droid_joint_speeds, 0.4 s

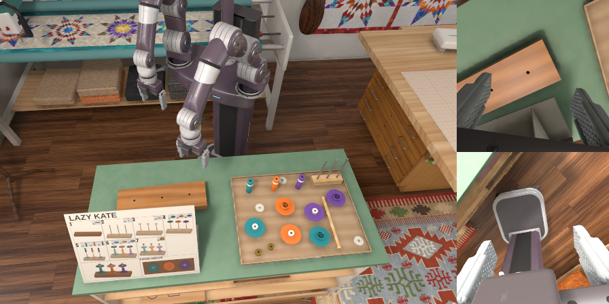R joints -10 -4 28 123 0 33 10, 319 -145 1100, 0 0 -100, 0 -100 0, 94. L joints -3 30 8 98 0 44 3, 479 168 1090, 0 0 -100, 0 100 0, 94. Torso joints 821. Base. Camera 993 588 2021, -53 -28 -80, -50 87 2

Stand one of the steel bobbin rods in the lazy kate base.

[0.12, -0.01, -0.01, 0.00, 0.00, 0.01, -0.02, 0.00, 0.10, -0.03, 0.03, 0.05, -0.25, 0.00, -0.01, 0.07, 0.000, 0.000, 0.000, 0.000]
